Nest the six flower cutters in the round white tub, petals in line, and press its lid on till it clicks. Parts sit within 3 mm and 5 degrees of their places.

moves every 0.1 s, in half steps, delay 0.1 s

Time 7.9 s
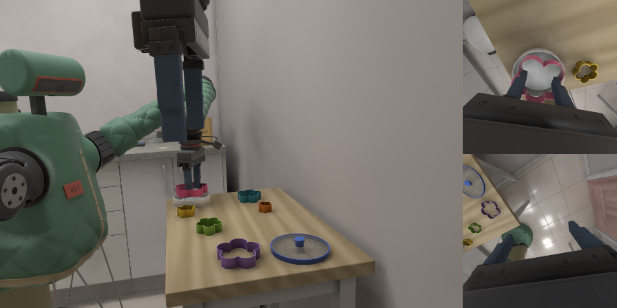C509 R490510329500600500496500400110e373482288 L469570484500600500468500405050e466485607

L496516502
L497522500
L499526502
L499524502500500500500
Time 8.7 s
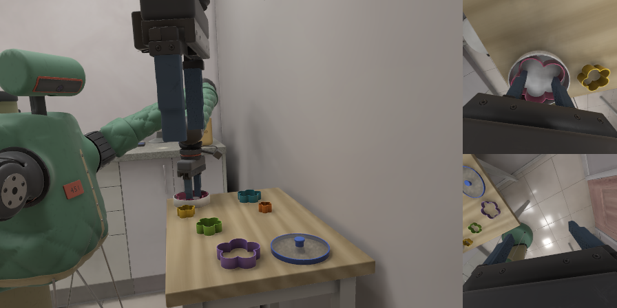C509 R490510329500600500496500400110e373482288 L468578484500600500468500405050e469488606

hold
hold
hold
L497498500500500500490
hold
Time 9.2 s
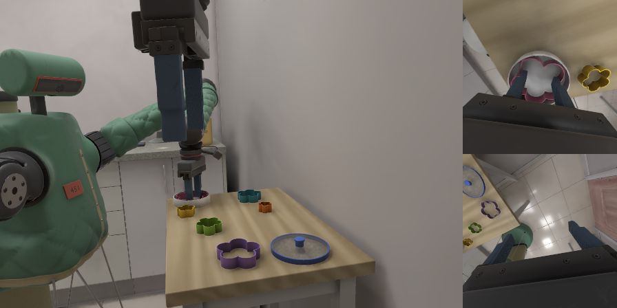C509 R490510329500600500496500400110e373482288 L468578484500600500468500405050e469489606

hold
hold
L498496503
L498488503
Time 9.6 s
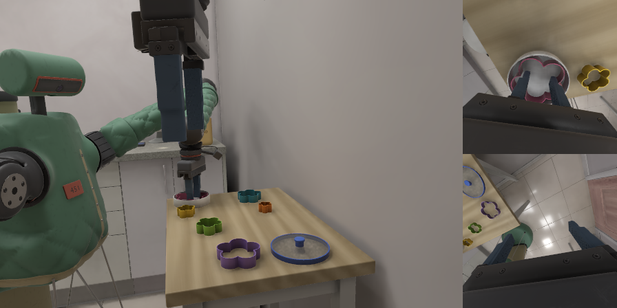C509 R490510329500600500496500400110e373482288 L468578484500600500468500405040e469489605

L499476502
L502464494e496484492
L505460484500500500492e502478481
L512464464e516478462
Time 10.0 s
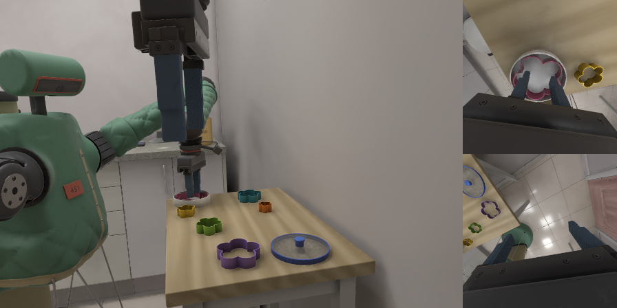C509 R490510329500600500496500400110e373482288 L469573483500600500468500405040e468487606

L519476447e533484442
L528488426e547488420
L534494411e554492403
L537498403498502499500e554496398
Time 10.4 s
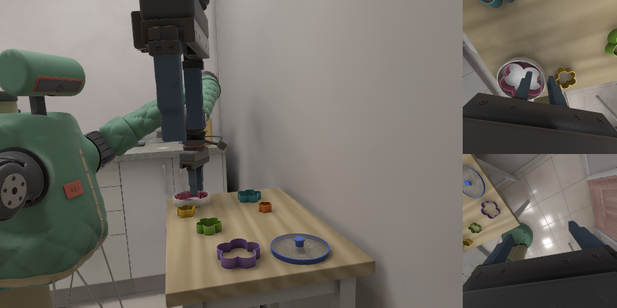C509 R490510329500600500496500400110e373482288 L475569468499600501468500405032e475481590

L537496403e549498397
L536498405e545502399
L534498403e542506397
L536498402e540510395
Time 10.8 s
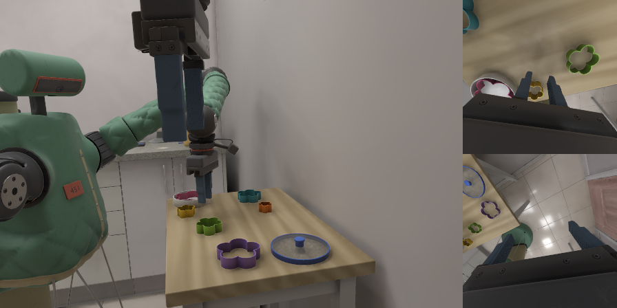C509 R490510329500600500496500400110e373482288 L482569448499600501467500405032e484480569

L538496401498502499500e536510395
L537496403e531514398
L538498401e528518396
L537498400e526522395
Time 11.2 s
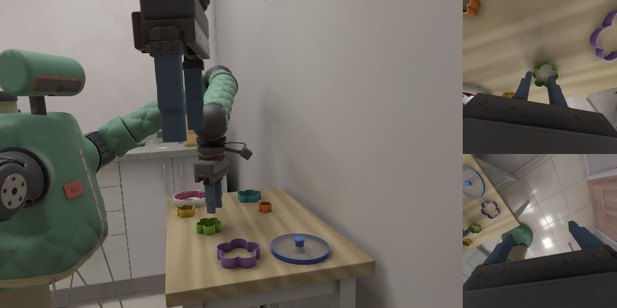C509 R490510329500600500496500400110e373482288 L490569427499600500467500406032e489482549

L537498400e522520394
L537500403e519524394
L535502409498502499500e515528399
L531506418e512530410
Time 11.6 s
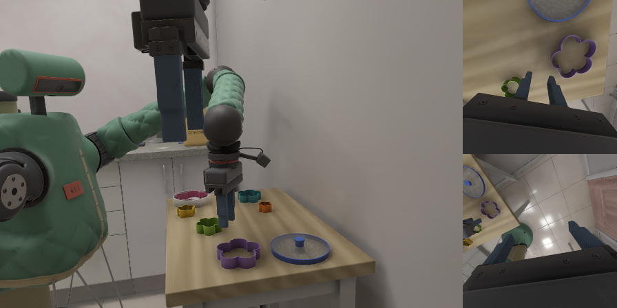C509 R490510329500600500496500400110e373481289 L498570406499600500466500406032e492485529

L527508430
L521508446
L515508464
L508504479
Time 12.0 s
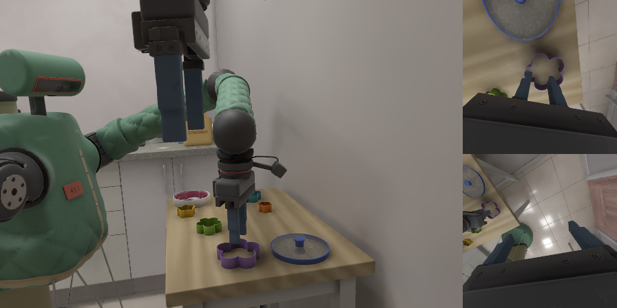C509 R490510329500600500496500400110e373481289 L503572393499600500466500406032e494489517

L503500490
hold
L497498500
L499498502
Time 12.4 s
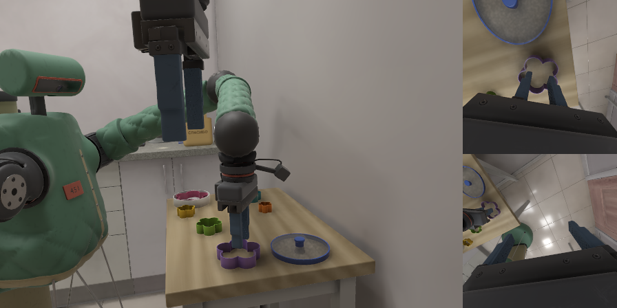C509 R490510329500600500496500400110e373481289 L503572392500600500466500406032e494489516

hold
L499498502
L499504502
L499512502501500498500
L498520503
L498522503e505516484
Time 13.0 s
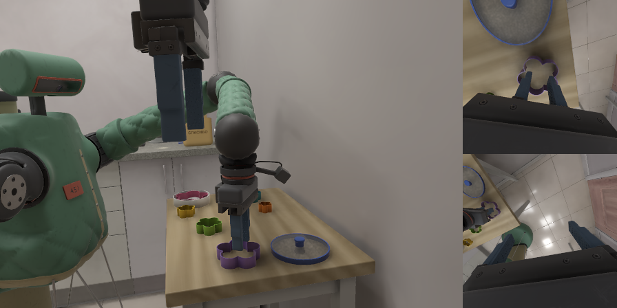C509 R490510329500600500496500400110e373481289 L504574392500600500466500406032e494491515

L499520502
L499512502500500500511
hold
hold
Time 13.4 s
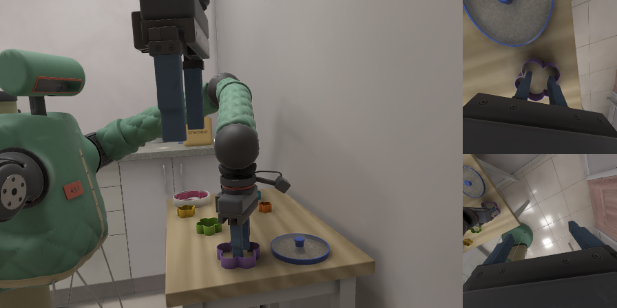C509 R490510329500600500496500400110e373481289 L504579392500600501466501406041e494492514

L498498503
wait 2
L498496503
L497486508
L492474517
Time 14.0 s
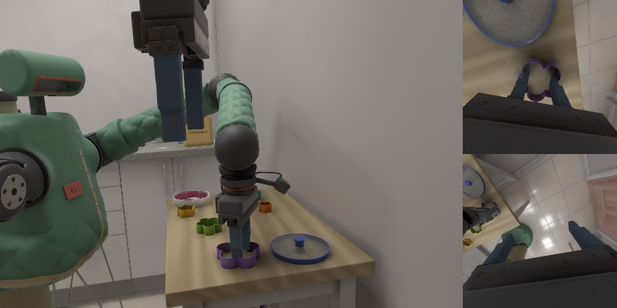C509 R490510329500600500496500400110e373481289 L503578392500600501466501406041e494492515

L485458536
L477452555e494476545
L470456577e492474564
L463466590e491478576
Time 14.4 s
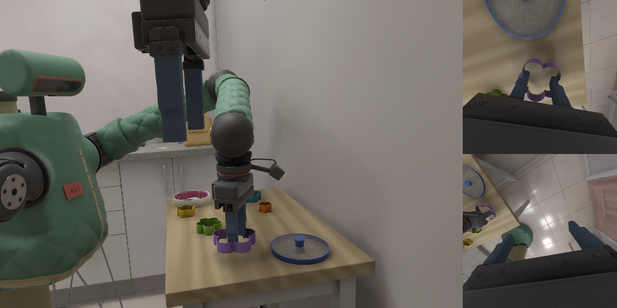C509 R490510329500600500496500400110e373481289 L501571400500600500466500406041e493485526

L460480600e491486586
L459490602e491490586
L458498603e490494587
L459498602500498500500e487498585
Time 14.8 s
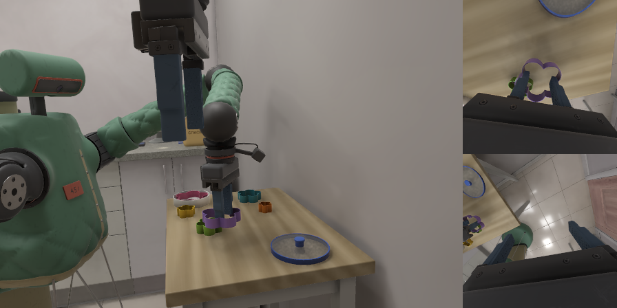C509 R490510329500600500496500400110e373481288 L493567420501600500466500406041e490481546

L459498602e483500587
L459498602e480500587
L458498603e476502589
L459498602502498501500e474506588
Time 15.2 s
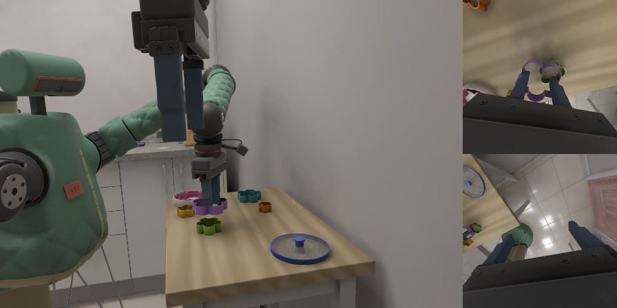C509 R490510329500600500496500400110e373481288 L485568441501600500467500406041e484479566

L460498605e469508592
L459496602e465508594
L459498599e462512591
L460500597e460516590
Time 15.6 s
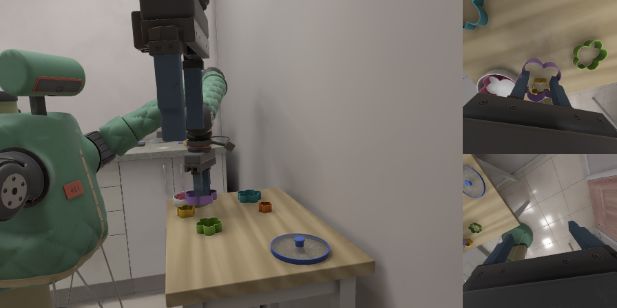C509 R490510329500600500496500400110e373482288 L477568462501600500467500405041e476480587

L463504590e462518581
L469508579e465520571
L476508562e472520554
L482506544e481516538
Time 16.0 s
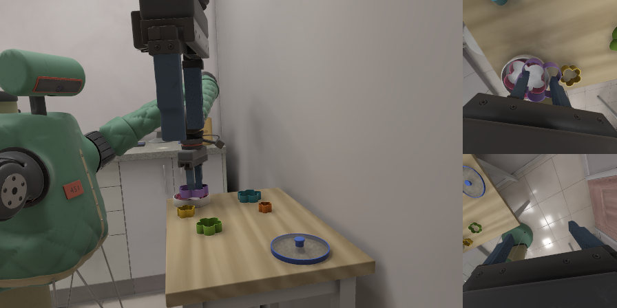C509 R490510329500600500496500400110e373482288 L471569478501600500467500405041e469483600

L488502526
L494502515
L497500508
L498498503
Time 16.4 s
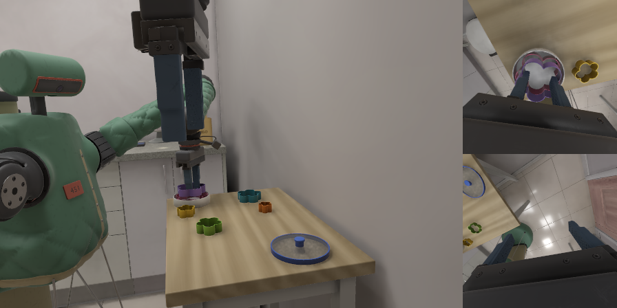C509 R490510329500600500496500400110e373482288 L468570484501600500467501405041e466485606

L498496503500498500500
L499496502
L499498502
hold
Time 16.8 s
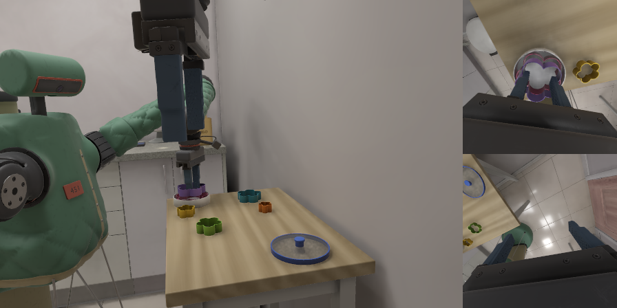C509 R490510329500600500496500400110e373482288 L468570485500600501468501405041e466485607

hold
hold
hold
L497498500
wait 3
L499504502
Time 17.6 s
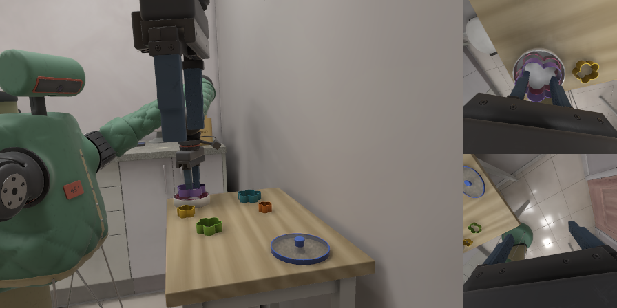C509 R490510329500600500496500400110e373482288 L468570484500600501468501405041e466485606

L498508503
L498516503
L499522502
L499526502
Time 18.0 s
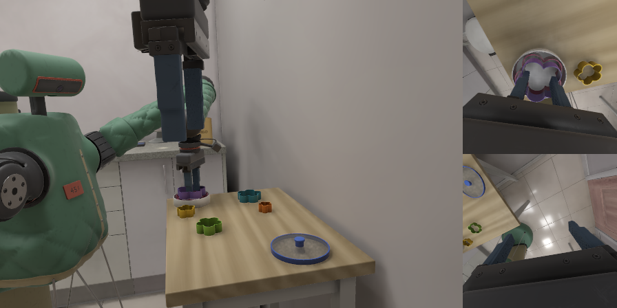C509 R490510329500600500496500400110e373482288 L468574484500600501468501405041e467486606

L497524500
L497516500500500500500
L499508502
L498504503
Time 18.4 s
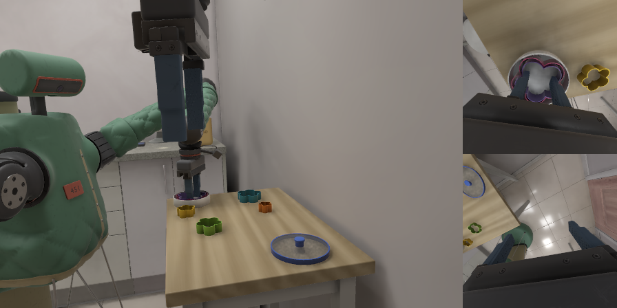C509 R490510329500600500496500400110e373482288 L468578484500600501468501405041e469488605

hold
hold
hold
L499498502500500500490
hold
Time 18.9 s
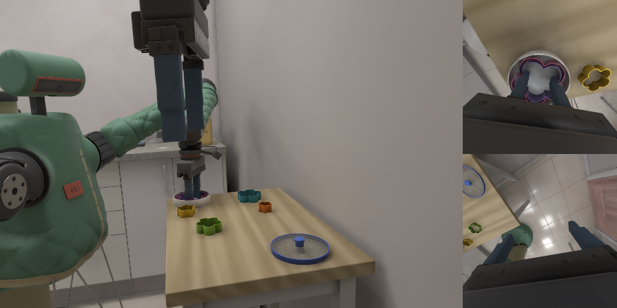C509 R490510329500600500496500400110e373482288 L468578484500600501468501405041e469489605

hold
hold
L496494502
L496484502e498492496
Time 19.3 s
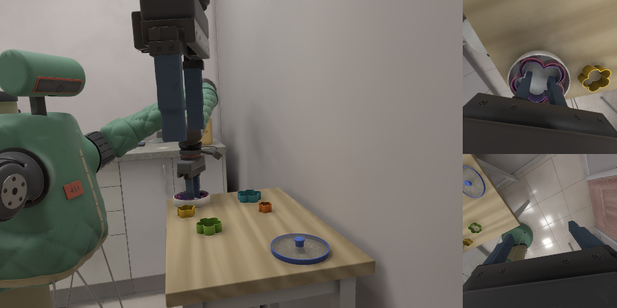C509 R490510329500600500496500400110e373482288 L468578484500600501468501405031e469489605

L502472501e495488496
L510462503e492488501
L528462503500502500491e494494505
L548468506500504500500e499504504
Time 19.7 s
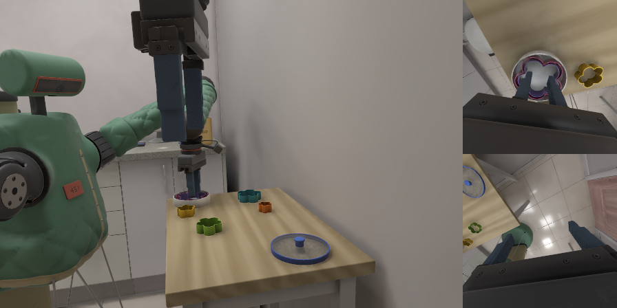C509 R490510329500600500496500400110e373482288 L471572484500600501468501405031e466486606

L572478506500506500500e507514500
L594490508500508500500e514522501
L606498509500510500500e519526494
L607502510498510499500e520524490
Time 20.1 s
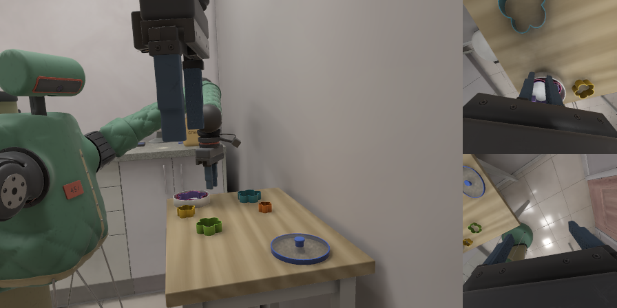C509 R490510329500600500496500400110e373482288 L489569486499600501463500407022e468489607

L601506508498508499500
L594508508498508499500
L572510506
L554510505501504498500e519514484
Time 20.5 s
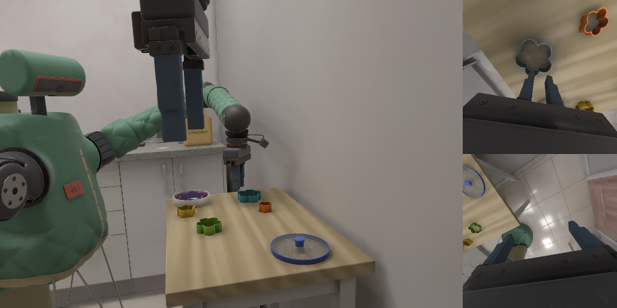C509 R490510329500600500496500400110e373482288 L508571487499600500458499409022e471494606

L536506505e516510485
L520504503500502497500e511506488
L508502503498502499500
hold
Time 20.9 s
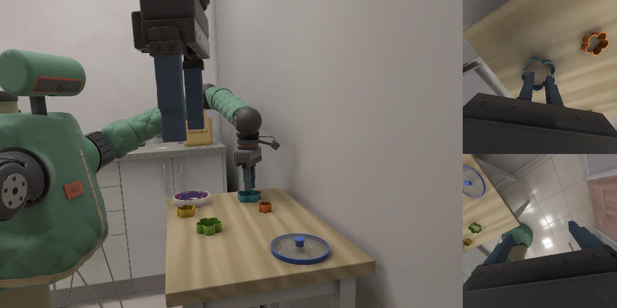C509 R490510329500600500496500400110e373482288 L514573487500600500456500410022e473495605

L499496502
L499496502
hold
L499502502
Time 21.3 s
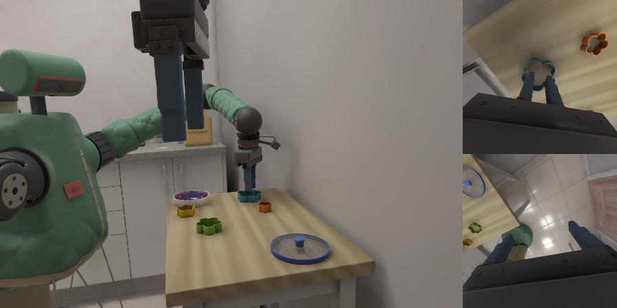C509 R490510329500600500496500400110e373482288 L514572487500600500456500410022e473495605

L499508502
L499516502
L499522502
L499520502
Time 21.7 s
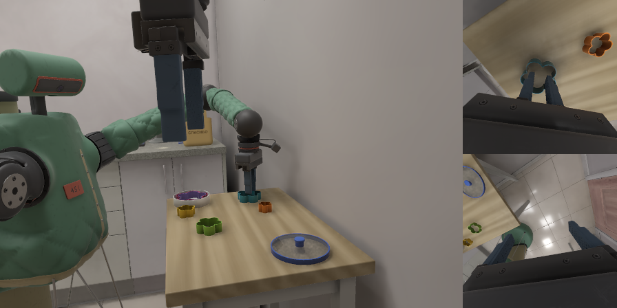C509 R490510329500600500496500400110e373482288 L514576487500600500456500410022e473496604

L499516502
L499510502501498498511
hold
L496498502500500500500
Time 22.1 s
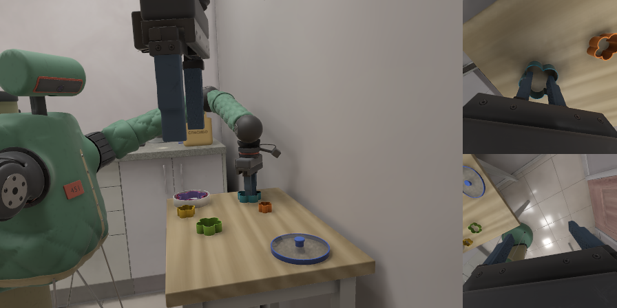C509 R490510329500600500496500400110e373482288 L514579487500600501457501410032e474497604

hold
L499498502
hold
L499498502
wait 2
L492486501
